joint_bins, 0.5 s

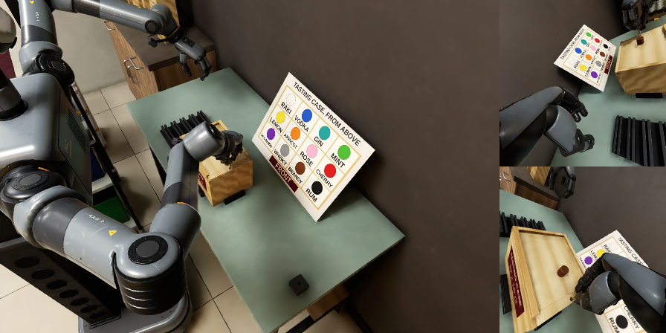R joints 83 74 -91 135 53 -41 50, 496 -42 191, 7 1 -100, 68 73 6, 2, tips 17 36 123, 24 51 123, 6 58 125, -14 43 56. L joints 41 115 -48 124 116 -37 -14, 500 366 220, 1 0 -100, -83 55 0, 35, tips 16 -21 123, 26 -73 124, 6 -72 124, -13 -40 66. Torso joints 654. Base. Camera 348 -656 911, 21 60 -77, 94 -34 -1

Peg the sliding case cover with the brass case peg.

122 125 126 126 117 129 132 0 127 127 128 128 129 128 128 127 127 128 128 128 128 128 128 128 128 128 128 92 128 128 128 128 128 128 128 128 128 128 128 128 128 128 128 128
